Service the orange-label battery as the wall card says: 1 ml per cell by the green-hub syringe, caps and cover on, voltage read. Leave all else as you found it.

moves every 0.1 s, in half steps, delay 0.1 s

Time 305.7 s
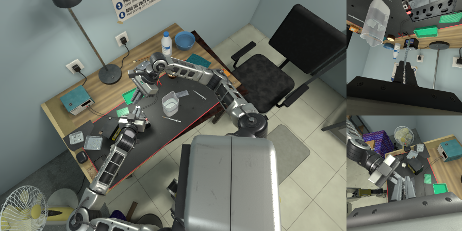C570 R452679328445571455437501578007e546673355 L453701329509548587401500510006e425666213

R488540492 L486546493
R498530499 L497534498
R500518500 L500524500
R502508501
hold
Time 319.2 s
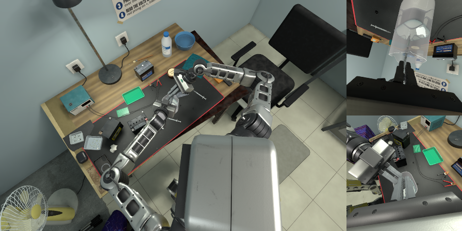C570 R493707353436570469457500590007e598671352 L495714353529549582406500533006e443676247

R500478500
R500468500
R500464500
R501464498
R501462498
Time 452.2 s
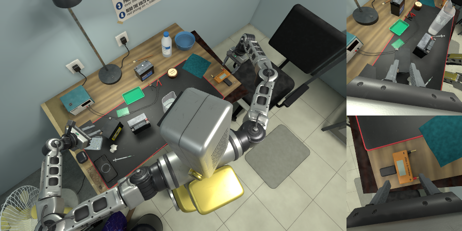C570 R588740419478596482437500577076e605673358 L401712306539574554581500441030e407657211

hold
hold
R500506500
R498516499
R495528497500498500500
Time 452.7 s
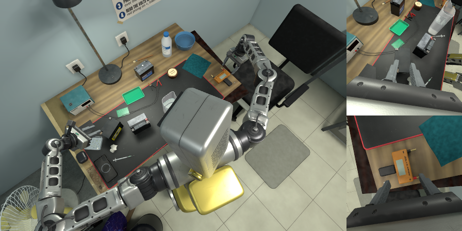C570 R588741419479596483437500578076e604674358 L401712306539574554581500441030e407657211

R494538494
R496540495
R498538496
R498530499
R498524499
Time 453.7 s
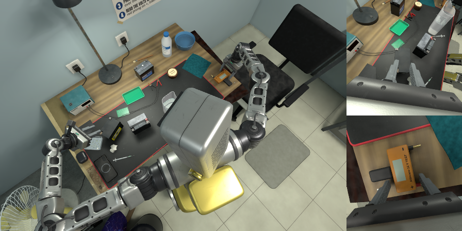C570 R587754418479596482436500577076e601680358 L401712306539574554581500441030e407657211

R500500500500500500460
R500500500500500500460
R500500500500500500490
R500500500500500500490
R500500500500500500490
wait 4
R498488499
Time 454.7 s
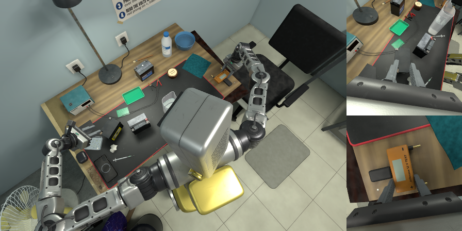C570 R587754418479596483436500577051e601680358 L401712306539574554581500441030e407657211

R499472497
R497456486498500499500e536466490
R496446471e555456479
R493442447497502501500e574456465
R489444427497502501500
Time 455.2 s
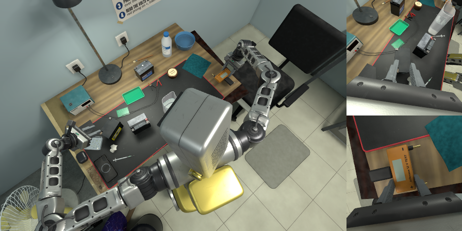C570 R586744413480596482436501577051e609674356 L401712306539574554581500441030e407657211

R486450413496502499500
R486454406
R486458403497502498500
R484456402497502498500
R483456404494502498500
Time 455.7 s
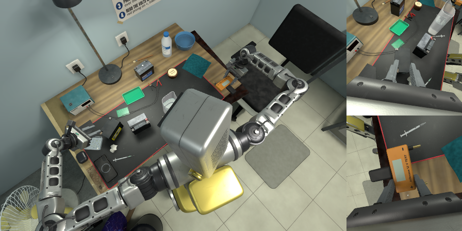C570 R582732389481596481438503579051e629667341 L401712306539574554581500441030e407658211

R483458404494502498500
R475464408496502499500
R466470412496502499500
R451478419496502499500
R438486424497502498500
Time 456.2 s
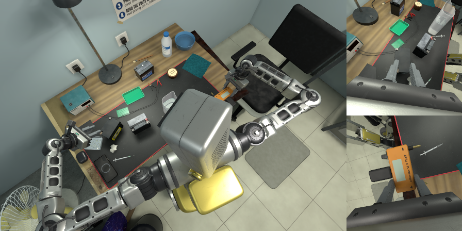C570 R575722364481596478440506580051e638667328 L401712306539574554581500441030e407658211

R428494427497502498500
R422498430496502499500e476490535
R421500432496502499500e467488545
R421500432496502499500e460488552
R421500432496502499500
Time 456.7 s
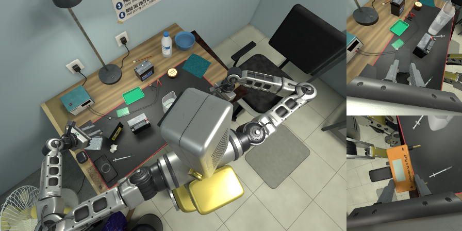C570 R555721344483596476442510581051e634665334 L401712306539574554581500441030e407657211

R421498432497502498500
R419500431497502498500
R418500432496502499500
R418498432496502499500e399486567
R418498432496504499500e385484560
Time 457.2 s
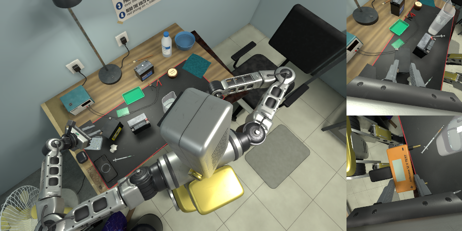C570 R534721326485595474444513581051e616663352 L401712306539574554581500441030e407657211

R415500440
R411500450497502501500
R405500465496502499500
R401502479496502499500
R395504492497504501500e390498503
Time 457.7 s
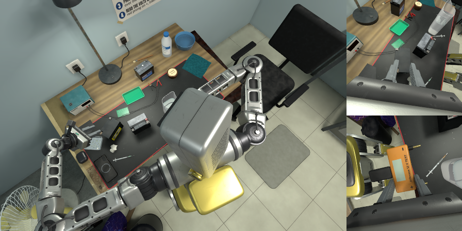C570 R510721312486595471446517582051e583661364 L401712306539574554581500441030e407657211

R392502499497504501500e395502494
R392502502498502499500e401506489
R395504502498502499500
R395504502497502501500
R398506501497502501500
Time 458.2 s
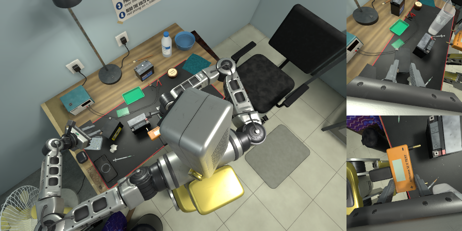C570 R482722311487594470448520583051e555662362 L401712306539574554581500441030e407657211

R414514502497502501500
R436520502497502501500
R459522504
R479520503
R492512502
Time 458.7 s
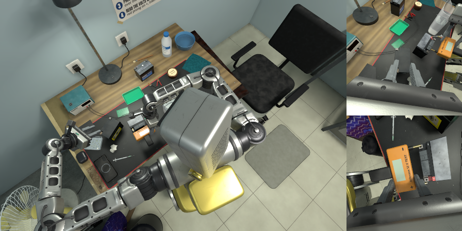C570 R464727310487594468449522583051e538667356 L401712306539574554581500441030e407657211

hold
hold
hold
R500504500500502500500
R500512500499502497500
R500516500499502497500
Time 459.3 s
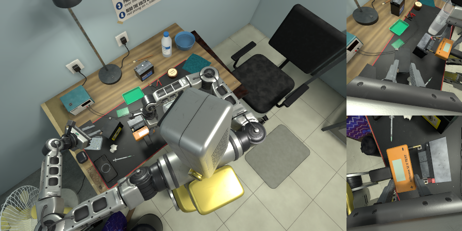C570 R464729311487594468450521584051e537668355 L401712306539574554581500441030e407657211

R500516500
R500514500500502500500
R500512500
hold
R501512498
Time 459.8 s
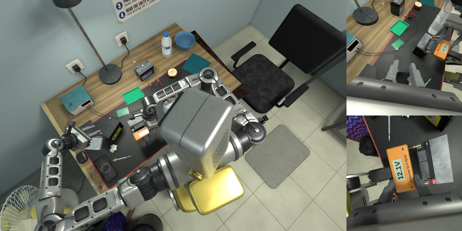C570 R464731311486594469451520585051e537669355 L401712306539574554581500441030e407657211

hold
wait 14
R503498499
R503480499
R505448503498500499500
R509422508502498501500
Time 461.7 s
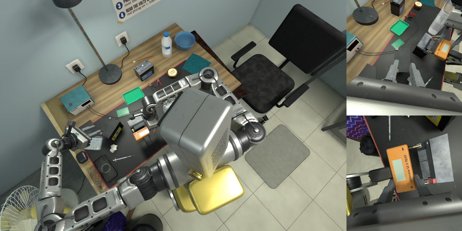C570 R464730310487594468451522584051e537669355 L401712306539574554581500441030e407657211

R514406515
R519400518502498501500
R526404522503498502500
R534416528503496502500
R548438540
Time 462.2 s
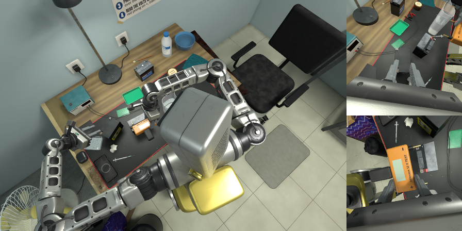C570 R468706315486594470450519584051e543656357 L401712306539574554581500441030e407657211

R559460552502498501500
R571482563503498502500
R578494567503498502500e591500518
R581500569502496501500e595506513
R583500570502496501500e594510508
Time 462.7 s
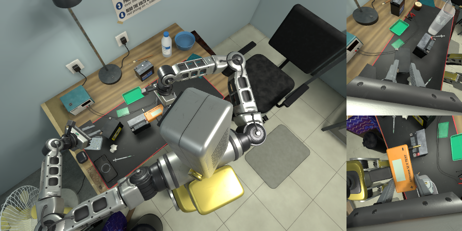C570 R485696329485595472447516583051e563653363 L401712306539574554581500441030e407657211

R583500570502498501500
R582500572503498502500
R582502572
R583500570502498501500
R583500570503496502500
